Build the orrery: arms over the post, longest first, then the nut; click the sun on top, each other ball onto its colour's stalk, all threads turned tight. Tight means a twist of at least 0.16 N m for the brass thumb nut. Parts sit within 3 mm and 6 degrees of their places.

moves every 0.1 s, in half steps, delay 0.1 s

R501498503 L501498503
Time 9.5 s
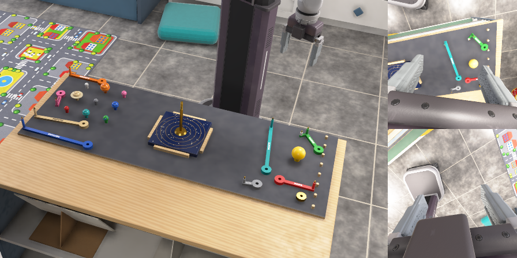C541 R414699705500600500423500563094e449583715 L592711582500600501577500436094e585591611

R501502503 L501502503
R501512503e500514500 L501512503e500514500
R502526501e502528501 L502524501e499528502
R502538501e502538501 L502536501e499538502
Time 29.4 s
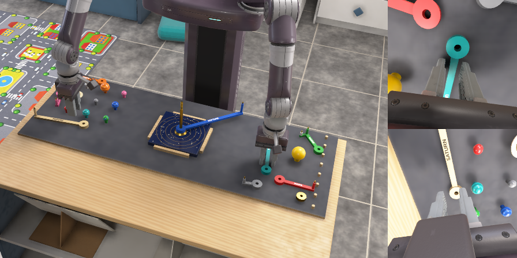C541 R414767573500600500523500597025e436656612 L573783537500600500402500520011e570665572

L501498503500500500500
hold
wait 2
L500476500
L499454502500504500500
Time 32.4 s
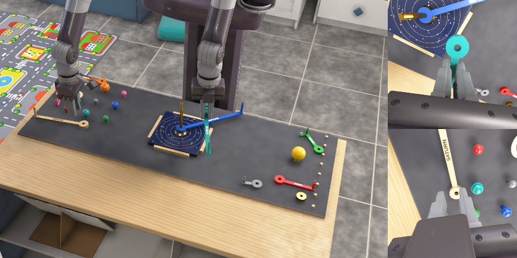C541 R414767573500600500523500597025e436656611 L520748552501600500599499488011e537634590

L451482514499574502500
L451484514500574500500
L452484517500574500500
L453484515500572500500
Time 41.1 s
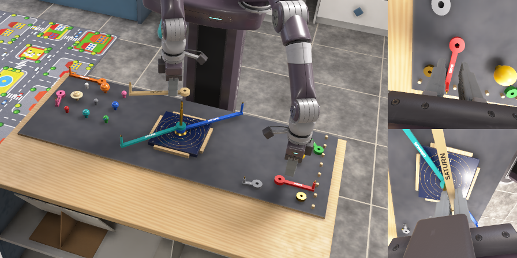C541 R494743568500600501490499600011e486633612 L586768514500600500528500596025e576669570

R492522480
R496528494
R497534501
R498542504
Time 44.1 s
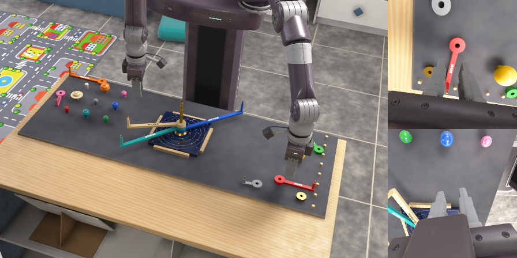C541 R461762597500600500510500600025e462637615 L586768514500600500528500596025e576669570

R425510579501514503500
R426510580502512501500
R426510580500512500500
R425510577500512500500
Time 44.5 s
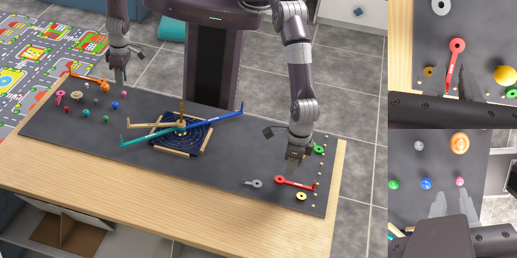C541 R445764614500600500519500598025e445638622 L586768514500600500528500596025e576670570

R425508577500512500500
R428510576502512501500
R434510568501512503500
R447506555499510502500
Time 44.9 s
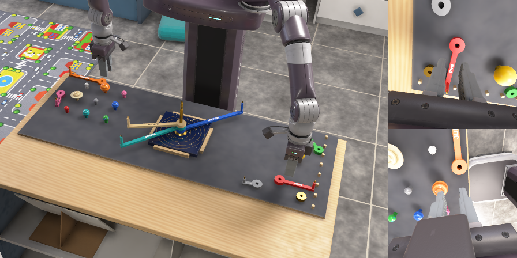C541 R429766631501600500528500596025e429639635 L586768514500600500528500596025e576670570

R468504535
R486502515502502501500
hold
hold
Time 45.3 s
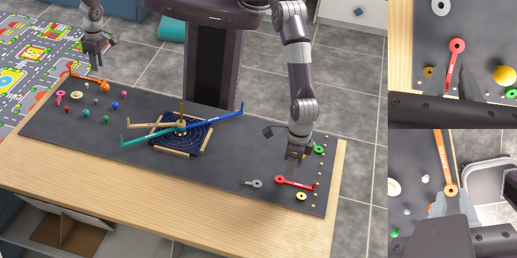C541 R423767637500600500531500595025e425640639 L586768514500600500528500596025e576670570

hold
hold
R485518504
R471536504
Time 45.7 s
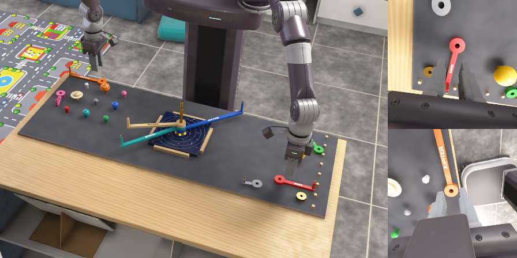C541 R423767637500600500531500595025e424642639 L586768514500600500528500596025e576670570

R474550503
R486556502
R495550502499498502500
R499536502
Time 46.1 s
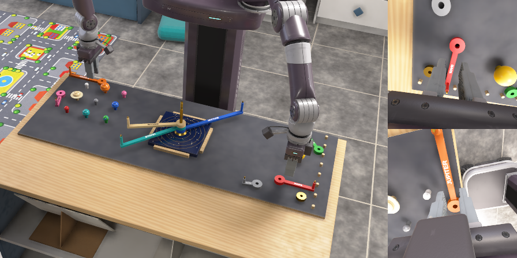C541 R418779637500600500531500595025e419653638 L586768514500600500528500596025e576670570

R501516503
R501504503
hold
R500498500500500500475
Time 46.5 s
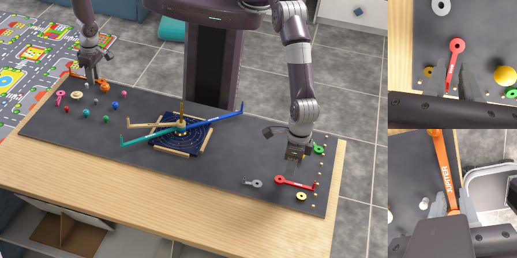C541 R418782637500600500531500595025e419656638 L586768514500600500528500596025e576670570

hold
hold
R501498503
hold
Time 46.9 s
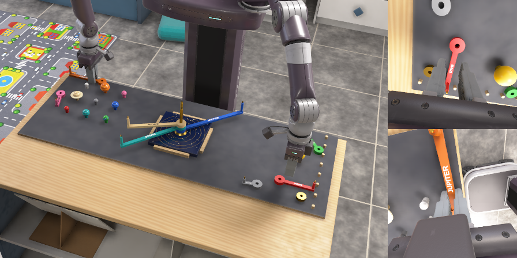C541 R418782637500600500531500595011e419655638 L586768514500600500528500596025e576670570

hold
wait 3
R502500501
hold
hold
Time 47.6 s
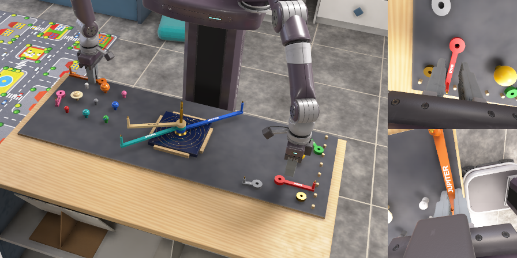C541 R418782637500600500531500595011e419655638 L586768514500600500528500596025e576670570

hold
R500476500
R503454499
R512442493
R526442482
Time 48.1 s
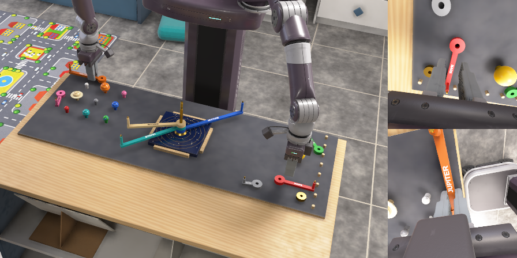C541 R419776637499600500531500595011e422648638 L586768514500600500528500596025e576670570

R550446464501502498500
R571452448
R582460439498502499500
R585464438498502499500
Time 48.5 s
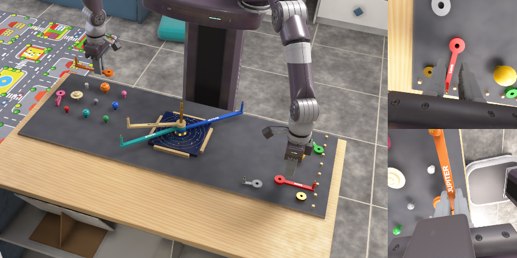C541 R431765627499600500532500595011e437637630 L586768514500600500528500596025e576670570

R585468438
R583470438501502498500
R582470435
R583470433500502500500
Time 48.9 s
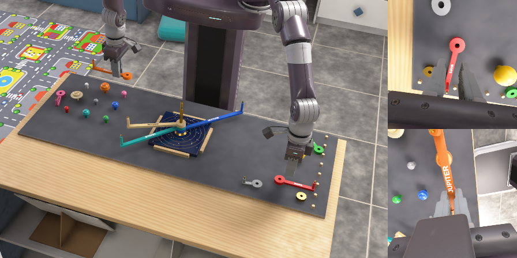C541 R449759614500600500533500594011e454632621 L586768514500600500528500596025e576669570

R585470434
R585470434500502500500
R586470435
R586472437
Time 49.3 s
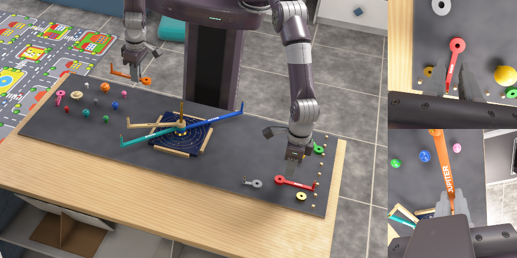C541 R468752600499600500534500594011e471628618 L586768514500600500528500596025e576669570

R586472437499502497500
R586472435
R586472437498502499500
R582474439
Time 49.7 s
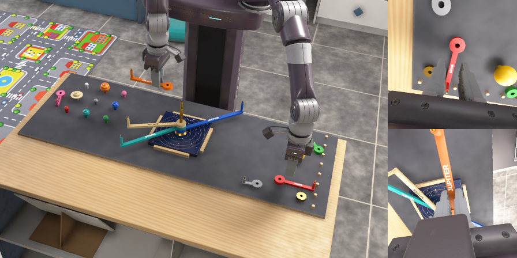C541 R486746586499600500535500593011e484627617 L586768514500600500528500596025e576669570

R568478450
R550482464499502497500
R526490482
R507496494
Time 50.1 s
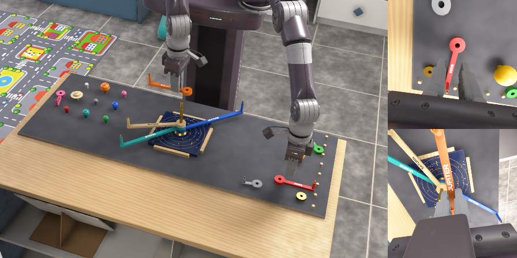C541 R500742576500600500537500593011e490629616 L586768514500600500528500596025e576669570

hold
R499498502
hold
hold
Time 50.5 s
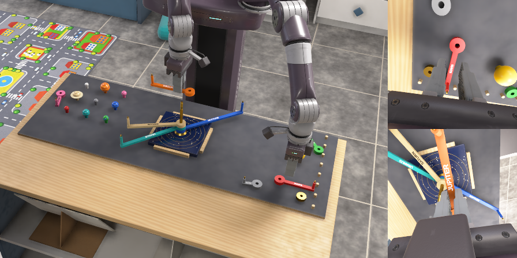C541 R500742575500600500537500593011e490629616 L586768514500600500528500596025e576669570

hold
R481500484502500505500 L510516502500502500500
R465502468504500511500 L521536503500504500500
R468510469503500508500 L519552502500504500500
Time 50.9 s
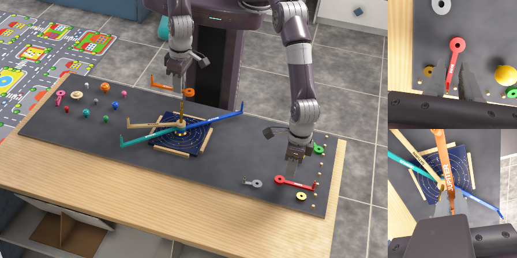C541 R498742573498600501537500593011e489631614 L588771514500600500529500596025e578674570

R479516479501500507500 L511554501500504500500
R490522493 L504546502
R496528500 L501532503
R498538504 L498514504498500499500
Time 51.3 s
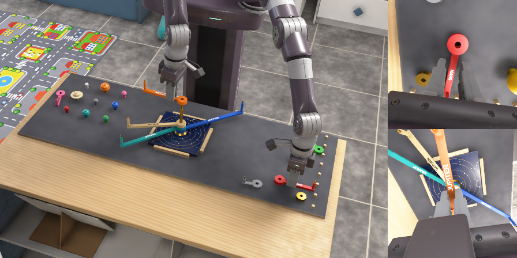C541 R494747569493600502537500593011e488636610 L590782514499600501531499595025e578686570

R498548504 L498502504498500499475
R498558504
R499566502
R499562502
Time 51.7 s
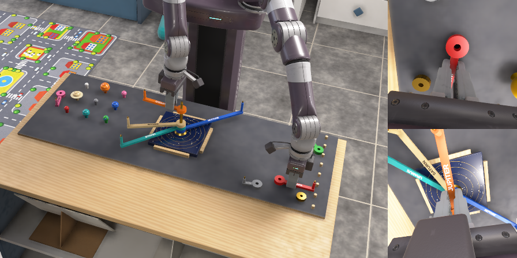C541 R494758569493600502537500593011e489646606 L590783514500600500531500595011e578686570

R499550502
R498528504
hold
hold
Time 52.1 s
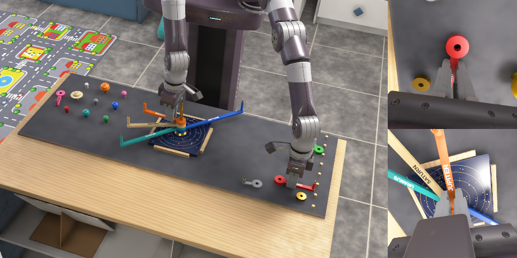C541 R494767569494600502537501593011e490651604 L590783514500600500531500595011e578686570

hold
hold
R499500502500500500511 L499476502
R499494502500498500500 L496454503500502500500
R496468503499490493500 L489444510500512500500
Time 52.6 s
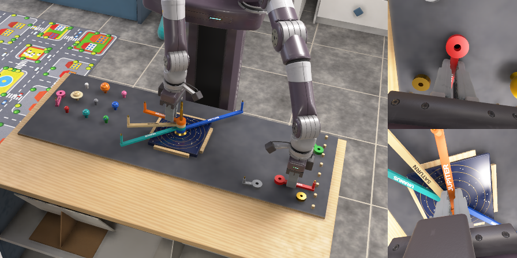C541 R494767569494600502537500593022e490651605 L590780514500600500532500595011e578680570

R490440506495478487500 L475442515500524500500
R464430516496466489500 L450444527500540500500
R436438527500456496500 L426448540500554500500
R412458536501450498500 L414454545501560498500
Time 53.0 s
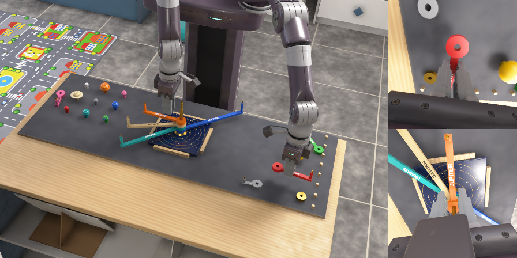C541 R489756571500600499518501598022e482638609 L582769518500600499552501585011e573663571

R401480539502448501500 L409460547503562499500
R399500540501448503500 L409466547502562501500
R399510540500448500503 L409470547502562501500
R398516542500448500500 L406470548502562501500
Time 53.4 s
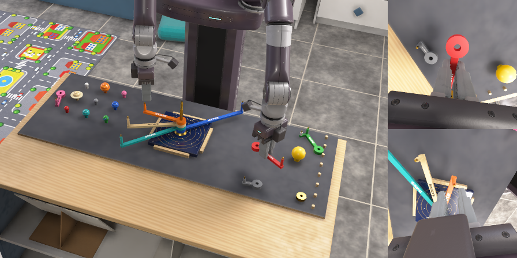C541 R468753579500600500480500598022e468634612 L563761527500600499585500553011e561650575

R398518542501450503500 L406470548502562501500
R398518542501450503500 L409470547502562501500
R400518543500450500500 L409470547502562501500
R401520541500450500500 L409470547502562501500
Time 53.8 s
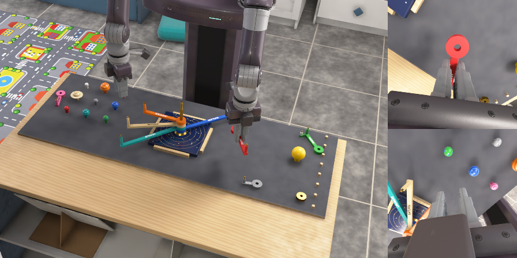C541 R446756587501600500445500583025e452636615 L543755537500600500599500510011e549641581

R399520540499448502500 L407470546500562500500
R401518541499448502500 L407472546500560500500
R401518541501448503500 L409472547502562501500
R401518539501450503500 L411472546502562501500
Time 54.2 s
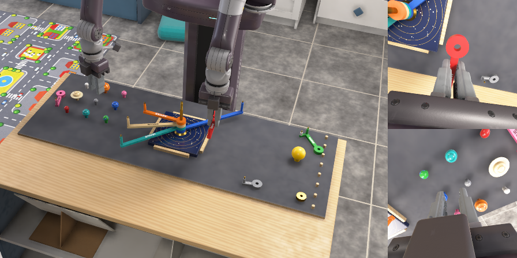C541 R425761596501600500417501556025e437640620 L523749547501600499594499465011e538635588

R401520539499450502500 L413472543502558501500
R399520540499450502500 L426476538502548501500
R404518538501452503500 L447482528502536501500
R423514532501460503500 L475490515500520500500
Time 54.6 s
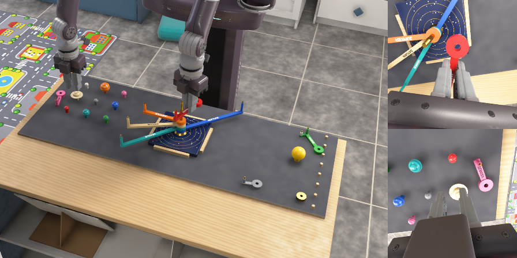C541 R403765604501600500402501522025e423646627 L506743555500600500573500432011e530633594

R443508522499470502500
R470504512499484502500
hold
R499498502501500503500
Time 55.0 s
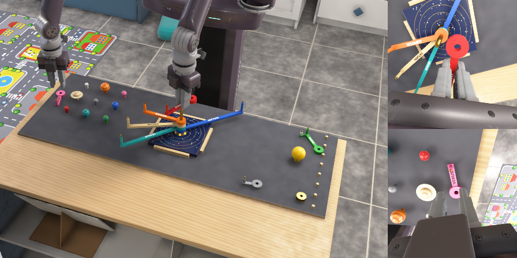C541 R393767608501600500400501504025e419649630 L504743556501600500569500428011e529632595

hold
hold
hold
hold
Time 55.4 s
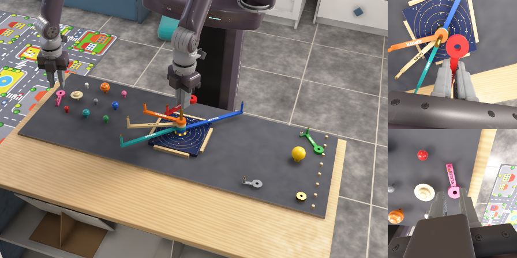C541 R393767608500600500400500504025e419649630 L504743556501600500569499428011e529632595

R504496502
R504496500 L504500500
hold
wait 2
L481502511
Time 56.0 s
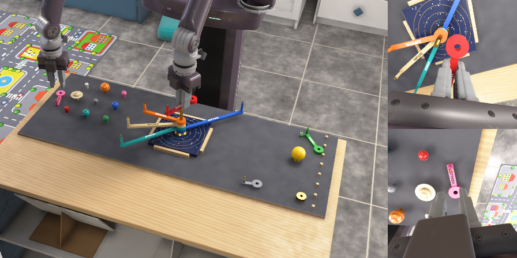C541 R393767608500600500400500504025e419649630 L504743556501600500569500428011e529633594

L461506521
L464512520
L476516513501500503500
L489522508
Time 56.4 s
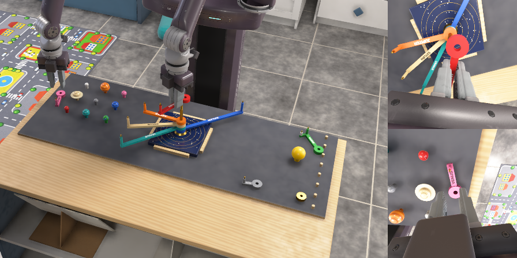C541 R393767608500600500400500504025e419649630 L498745559501600500569499428011e524635596

L498526504
L502534501
L502542501
L504550502
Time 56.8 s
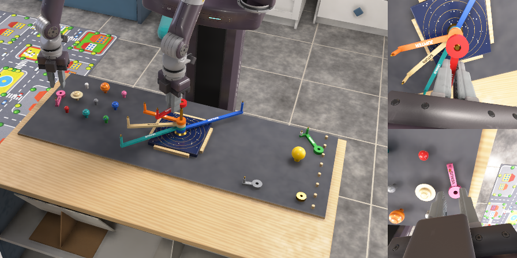C541 R393767608500600500400500504025e419649630 L497752559500600501569500428011e523641594

L502556501
L502554501
L502544501
L504524502
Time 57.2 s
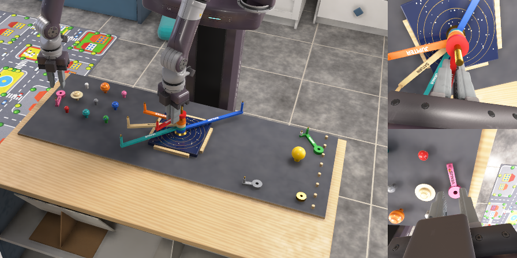C541 R393767608500600500400500504025e419649630 L497764559500600501569500428011e521650591

hold
hold
hold
hold
L502500501500500500511
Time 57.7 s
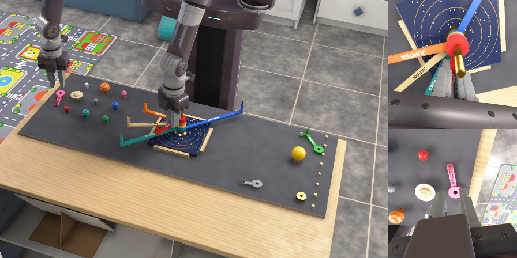C541 R393767608500600500400500504025e419649630 L497766559500600500569500428011e520650591

hold
hold
hold
L502480501499490502500
L504450502499472502500
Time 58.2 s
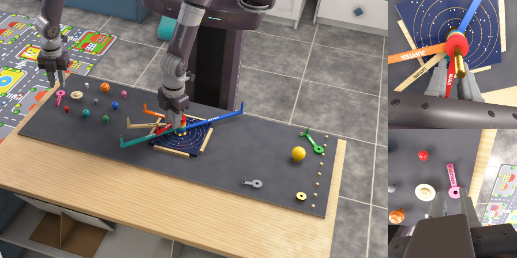C541 R393767608500600500400500504025e419649630 L497766559500600500570500428022e521649591

L511422501500448500500
L520404501500424500500
L538402500500410500500
L563412499503404499500
